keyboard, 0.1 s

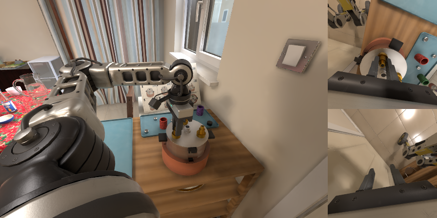R 387 295 -345, 0 100 0, -97 0 24, 44. L 46 315 356, 0 100 0, -29 0 96, 20. Base. Head 55 33. Camera 489, 0 54 84, 100 0 0

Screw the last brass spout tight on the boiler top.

L> e13 x20
